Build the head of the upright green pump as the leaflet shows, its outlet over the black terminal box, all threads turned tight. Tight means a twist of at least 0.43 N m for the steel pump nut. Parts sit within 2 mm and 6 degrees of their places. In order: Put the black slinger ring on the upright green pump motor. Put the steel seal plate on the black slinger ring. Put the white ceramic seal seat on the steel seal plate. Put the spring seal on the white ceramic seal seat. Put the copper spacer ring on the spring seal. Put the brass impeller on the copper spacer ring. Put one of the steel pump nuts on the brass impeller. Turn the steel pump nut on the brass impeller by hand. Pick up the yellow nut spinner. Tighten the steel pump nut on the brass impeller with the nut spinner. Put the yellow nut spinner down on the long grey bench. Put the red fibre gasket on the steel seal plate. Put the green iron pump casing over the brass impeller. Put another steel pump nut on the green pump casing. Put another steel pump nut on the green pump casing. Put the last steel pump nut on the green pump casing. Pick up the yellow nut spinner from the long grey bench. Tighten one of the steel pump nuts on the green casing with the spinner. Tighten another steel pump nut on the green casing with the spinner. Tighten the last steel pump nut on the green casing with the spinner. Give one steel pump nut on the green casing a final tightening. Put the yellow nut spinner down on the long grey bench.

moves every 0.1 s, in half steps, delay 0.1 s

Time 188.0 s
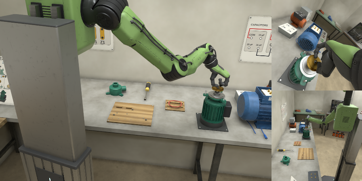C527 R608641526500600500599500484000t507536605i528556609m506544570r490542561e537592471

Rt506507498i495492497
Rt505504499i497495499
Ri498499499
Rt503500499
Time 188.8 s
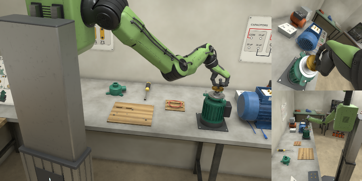C527 R608641526500600500599500484000t513541603i521551607m506544570r490542561e537592471

Rt506500499
hold
Rt504499500i500501500
Rt503496501i499505501
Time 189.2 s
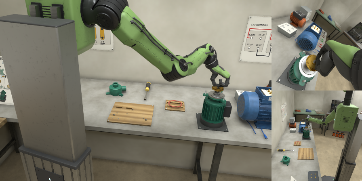C527 R608641526500600500599500484000t514541603i519552607m506544570r490542561e537592471

Rt503493502i498509502
Rt503493502i499508502
hold
hold
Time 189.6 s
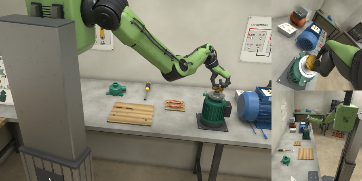C527 R608641525500600500599500484000t514537603i518560609m506544570r490542561e537592471

Rt503497502i501500500
Rt500500501i500500499
Rt502497502i500501499m500500502r500499501
Rt503495503i499501499m500499504r500498504
hold
Rt502495501i499503499r500499504
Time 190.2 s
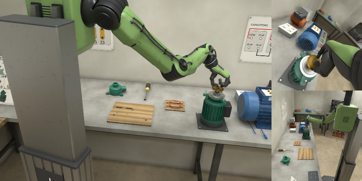C527 R608641527500600500599500484004t515534605i518562608m506544572r490541563e537592472

Ri500502500
R501502496t501498500r500500501
hold
hold
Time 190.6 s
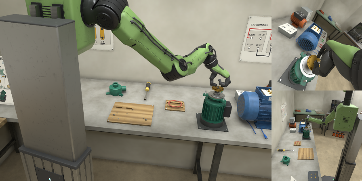C527 R608641526500600500599500484009t517530606i518564608m506543574r490540566e537592471

R499500502
hold
R497502501
hold
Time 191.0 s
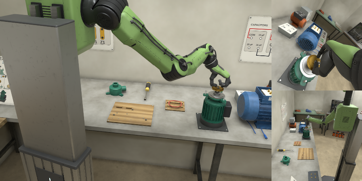C527 R608641526500600500599500484009t517530606i518564608m506543574r490540566e537592471

hold
R500500500
R500502500
hold
R500502500
hold
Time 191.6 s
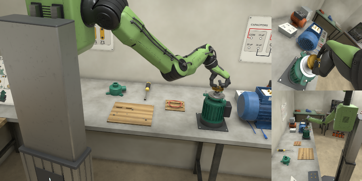C527 R608642526500600500599500484009t517530606i518564608m506543574r490540566e537592471

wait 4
R500500500500500500500
hold
hold
R499498502
R499496502
R500496500
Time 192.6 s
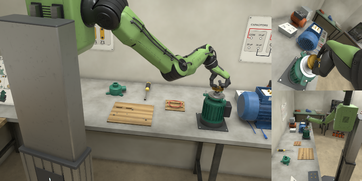C527 R608642527500600500599500484009t517530606i518564608m506543574r490540566e537592472

R500496500
R500496500
R500496500
hold
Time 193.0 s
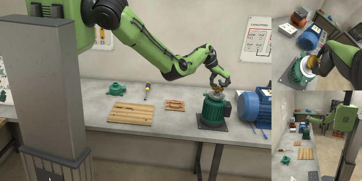C527 R608641527500600500599500484009t517530606i518564608m506543574r490540566e537592472

hold
hold
Rt500505500i500495500
hold
Ri500495500
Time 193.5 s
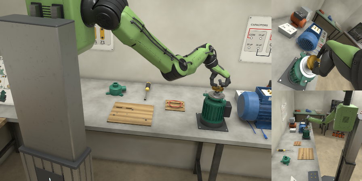C527 R608641527500600500599500484006t517532606i518562608m506543574r490540566e537592472

Rt500502500i501495500
Ri501495500
Rt500496500i501494500
Rt500496500i500495499
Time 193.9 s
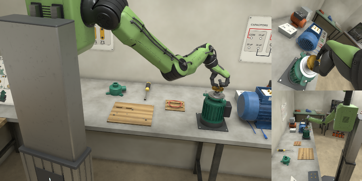C527 R608641527500600500599500484000t517535606i519555608m506543574r490540566e537592472

Rt500502499i500498498r500500499
Rt501507498i501497497m500500498r500500497
Rt500504500i500499500m500500501r500499500
Rt500499500i500501501r500500501
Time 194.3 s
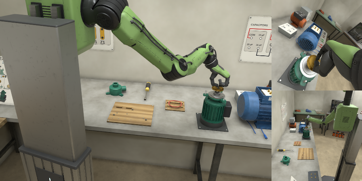C527 R608641527500600500599500484000t518535606i520552606m507543573r490540564e537592472

R500500500t500501499i500498499m499500500r500500501
Rt500503499i500497499m500500497r500501498
Ri500496499r500500497
Rt501504499m500500497r500500497
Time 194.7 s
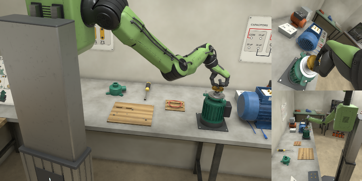C527 R608640527500600500599500484000t517535606i519551607m506543572r490541564e537592472

Rt501505498i501495498m500500497r500500497
Rt501506497i501495497m500500497r500500497
Rt501507497i501494496m500500497r500500497
Rm500500497r500501497
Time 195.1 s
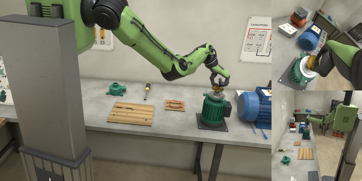C527 R608640527500600500599500484000t517535606i519551608m507544568r490540560e537592472

R500500500t501508497i502493496m500500497
hold
Rm500501497r500501498
hold
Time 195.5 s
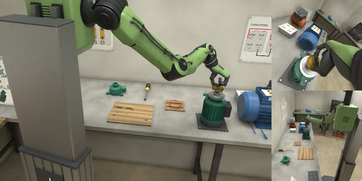C527 R608640527500600500599500484000t517536606i524549607m507544565r490541558e537592472

Rt501505497i496498498r500501498
Ri496497498r500501499
Rt501506497i497496497
Rt502507496i500493495
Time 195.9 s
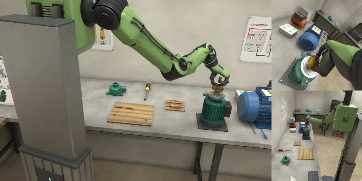C527 R608640528500600500599500484000t516536606i520551608m507545563r490543556e537592472

R499498497500500500500
hold
hold
hold
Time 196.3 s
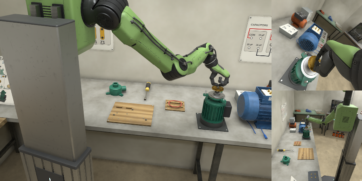C527 R608640528500600500599500485000t516536606i519551608m507545563r490543556e537592472

Rt502507497i501494496
Rt501503499i501497499
Rt500499500i500501500
Rt500498500i500502500
Rt500496500i499504500
Rt500493500i499510500m500499503r500499502
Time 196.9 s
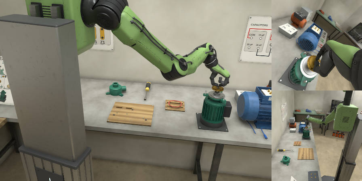C527 R608640527500600500599500484000t516534606i519553608m507545563r490543556e537592472

R499500504t500493500i498512500m500500506r500498506
Rt501497500m500499507r500497507
Rm500500506r500498506
Rm500500505r500500504
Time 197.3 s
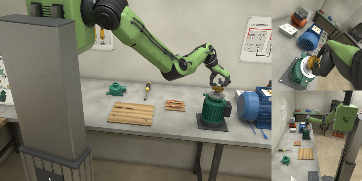C527 R608640527500600500599500484011t517528606i517565608m507544570r490540562e537592472

Rr500500503
hold
hold
R498496493505512498500
R498494489512524496500m500500501
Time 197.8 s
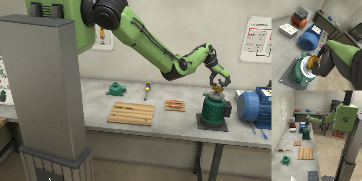C527 R608640527500600500599500484011t517529606i517565608m507544573r490540566e537592472

R496496488517528496500
R496498488517528494500
R496500488518526492500
R495502490520524493500
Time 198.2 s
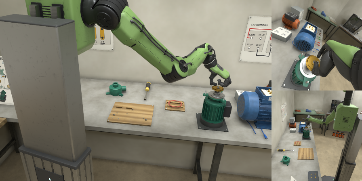C527 R608639525504599511594500467011t517529606i517565608m507544574r490540566e537593469

R495504490518520492500
R495506490516514491500
R497510492
R499512497
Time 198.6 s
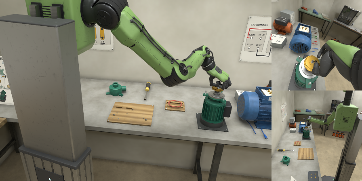C527 R607640524512597522588499453011t517529606i517565608m507544574r490540566e536595463

R499508502500498500500
hold
hold
hold
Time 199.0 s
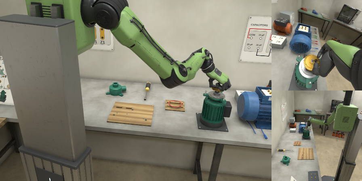C527 R607642523513596524588499453011t517529606i517565608m507544574r490540566e535595462

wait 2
R499500502
hold
R499500504500498500500
R500498504
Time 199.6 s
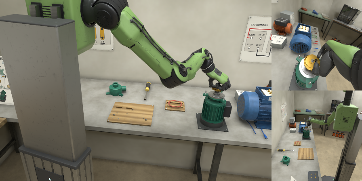C527 R607642523513596524589500454011t517529606i517565608m507544574r490540566e535595462

hold
R500500500
hold
hold
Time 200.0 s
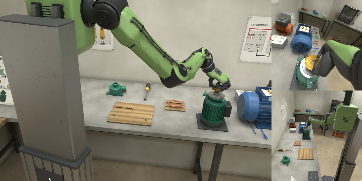C527 R607642524513596524589500454011t517529606i517565608m507544574r490540566e535595463

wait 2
Rt500505500i501494500
hold
Ri501494500
Ri501494500
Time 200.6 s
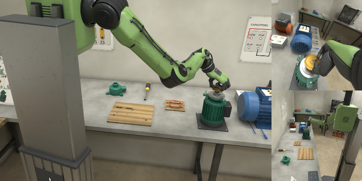C527 R607642524513596524589500454006t517532606i518561608m507544574r490540566e535595462

Rt500501500i501494500
Rt500502500i500494500
Rt500503500i500495499
Rt500501499i500498498m500500499
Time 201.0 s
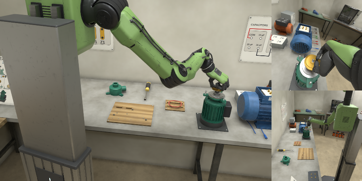C527 R607642524513596524589500454000t517534607i519555609m507544574r490540566e535595462

R499500502t501503498i501496497m500500497r500501498
Rr500500497
Rt500505497i501494497m500500497r500500497
Rt500506497m500500497r500500497
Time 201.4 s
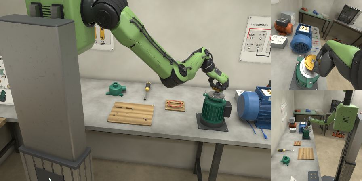C527 R607641524513596524589500454000t518534607i519554608m507544572r490541564e535595463

Rm500500497r500500497
Ri501493497m500500497r500500497
hold
Rm500500497r500501497
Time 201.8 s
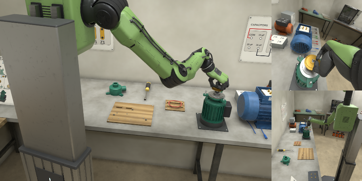C527 R607641524513596524589500454000t518534607i519554608m507544568r490540560e535595463

R500500500
R500494500500502500500m500500497r500501498
R499488497497502501500
R500484500490496505500t500505497i501494496m500501498r500501499
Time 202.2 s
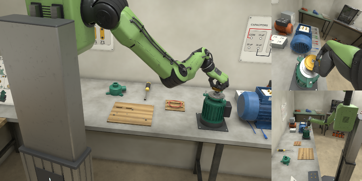C527 R607641524513596524589500453000t518534607i519554609m507544565r490541557e536595463

R502486501479488511500
R504488501474482512500r500501499
R504490501477478510500
R502490501477476509500
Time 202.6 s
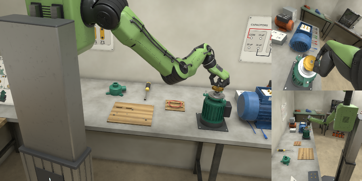C527 R607638524506599512592499460001t518534607i519554609m507545563r490542556e537593467

R502490501481476505500
R500494500488484504500
hold
R499498502
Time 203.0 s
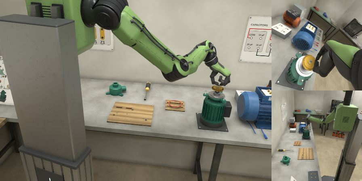C527 R607637523500600500597500475001t518534607i519554609m507545563r490543556e538592470

hold
hold
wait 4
R502500507500496500500
R501504513500490500500
